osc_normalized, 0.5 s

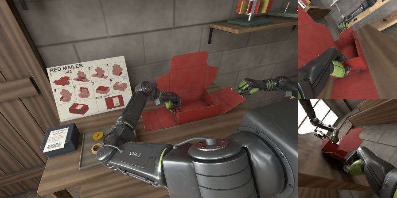R 473 -272 889, 23 70 -68, 22 64 73, 0, tips 15 40 124, 17 51 125, 7 43 68, -10 41 61, -21 40 55. L 472 98 881, -7 -27 -96, -15 95 -26, 0, tips 15 -42 122, 18 -54 124, 7 -45 62, -10 -43 56, -22 -42 51. Base. Camera -64 351 1379, 80 -17 -57, -26 -96 -8

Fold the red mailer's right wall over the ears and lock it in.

[-0.004, 0.136, 0.211, 0.018, -0.010, 0.036, 0.84, -0.002, -0.082, 0.008, -0.012, 0.095, 0.006, 0.000, 0.000, 0.035, 0.001, -0.002, 0.022, -0.001, -0.008, 0.025, -0.005, 0.003, 0.003, 0.004, -0.027, -0.002, 1.00, 0.000, 0.000, 0.000, 0.000, 0.000, 0.000, 0.000, 0.000, 0.000, 0.000, 0.000, 0.000, 0.000, 0.000, 0.000, 0.000, 0.000, 0.000]
